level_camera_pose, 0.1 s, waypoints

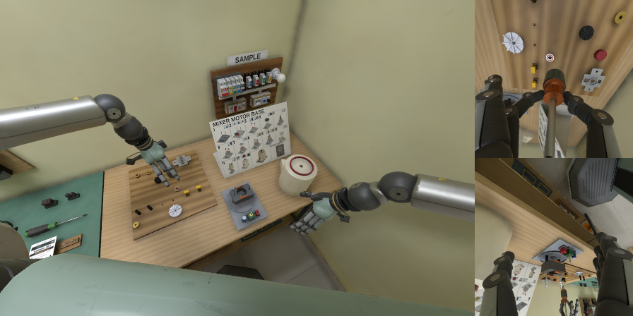R 245 626 243, -44 88 17, -36 -1 -93, 126, tips 0 -75 145, 23 74 147, 0 74 147, -23 74 146. L -296 574 417, 19 98 7, -45 2 89, 24, tips 0 21 144, 23 -86 142, 0 -21 146, -23 -79 144. Base. Head 7 51. Camera 1573, 0 78 63, 100 0 0
R561656311456588517464499407126t500500500i500500500m500500500r500500500 L426643354519598507455502589024t500500500i500500500m500500500r500500500 B500500500 E500500

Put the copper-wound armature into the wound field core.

R561656311455588516464499407126m500501500r500499500 L451638349519598507453503588010t500467482m500547469 E499500
